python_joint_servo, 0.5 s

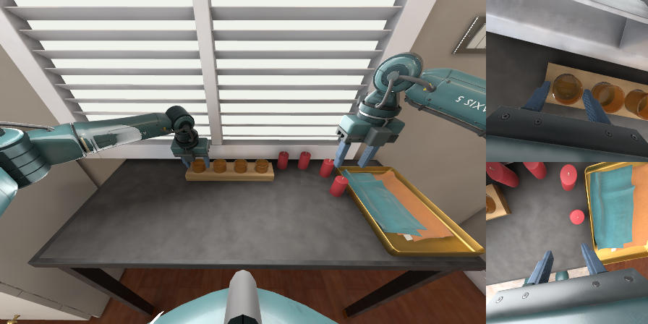R joints 101 57 -84 101 -81 103 -133, 450 -283 173, 1 0 -100, -1 -100 0, 55. L joints 93 33 -97 82 -99 74 -129, 590 169 54, 28 -1 -96, -1 -100 1, 63. Torso joints 255. Base. Head 0 38. Camera 116 0 436, 79 0 -62, 0 -100 0
right.servo_j([1.761, 0.991, -1.466, 1.769, -1.419, 1.805, -2.327])
right.gripper.move(0.055)
left.servo_j([1.617, 0.583, -1.695, 1.439, -1.733, 1.284, -2.256])
left.gripper.move(0.063)
torso.move(0.255)
base.move(0.000, 0.000, 0.000)
head.move(0.000, 0.664)

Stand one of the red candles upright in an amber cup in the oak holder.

left.servo_j([1.657, 0.591, -1.675, 1.453, -1.705, 1.330, -2.261])
head.move(-0.003, 0.665)
